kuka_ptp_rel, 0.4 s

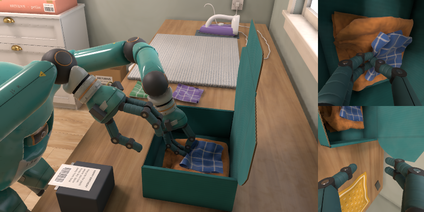R joints 150 81 -75 119 76 -86 70, 591 -179 1003, 77 1 -64, 64 1 77, 60, tips 0 -39 145, 12 38 147, -12 38 147. L joints 137 44 -83 83 -96 83 71, 652 17 816, 38 0 -92, 92 3 38, 0, tips 0 6 145, 12 -3 147, -12 -3 146. Torso joints 231. Base. Camera 728 -644 1382, -20 83 -53, 97 23 0

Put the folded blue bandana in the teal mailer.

R: GRIP(60.3)
L: PTP_REL {A1 0.13, A2 -2.99, A3 2.12, A4 -8.60, A5 8.42, A6 5.64, A7 -6.31}
